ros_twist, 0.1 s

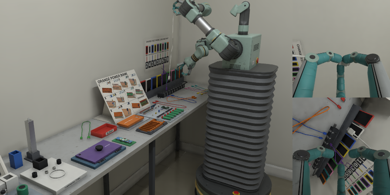R 476 -18 238, 73 0 -68, 68 0 73, 36, tips 0 -26 133, 23 13 133, -23 13 133. L 548 -20 704, 99 15 6, -13 48 87, 9, tips 0 11 133, 10 -1 132, -12 -9 133. Base. Camera -462 1926 679, 52 -81 -29, -84 -54 0

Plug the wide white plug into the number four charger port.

right_twist: {linear: {x: -0.003, y: -0.016, z: -0.009}, angular: {x: 0.00, y: 0.00, z: 0.00}}
right_gripper: {position: 0.037}
right_thumb: {thumb_x: 0.000, thumb_y: 0.000, thumb_z: 0.000}
right_index: {index_x: 0.000, index_y: 0.000, index_z: 0.000}
right_middle: {middle_x: 0.000, middle_y: 0.000, middle_z: 0.000}
left_twist: {linear: {x: 0.005, y: -0.013, z: -0.001}, angular: {x: 0.00, y: 0.00, z: 0.00}}
left_gripper: {position: 0.000}
left_thumb: {thumb_x: 0.000, thumb_y: 0.000, thumb_z: 0.000}
left_index: {index_x: 0.000, index_y: 0.000, index_z: 0.000}
left_middle: {middle_x: 0.000, middle_y: 0.000, middle_z: 0.000}
cmd_vel: {linear: {x: 0.000, y: 0.000}, angular: {z: 0.00}}
